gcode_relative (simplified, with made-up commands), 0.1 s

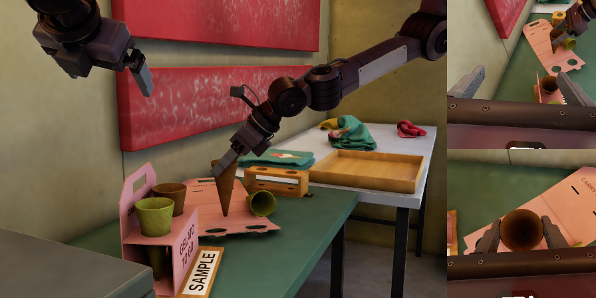R 501 56 119, 64 21 -74, 32 -95 0, 59. L 483 368 320, 42 -73 -54, -91 -36 -23, 110. Base. Camera -16 790 334, 56 -80 -19, -82 -57 -1

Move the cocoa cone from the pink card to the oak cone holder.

T1 G91 G1 X3.0 Y-12.8 Z5.1 A-0.1 B0.1 C1.5 S58.1
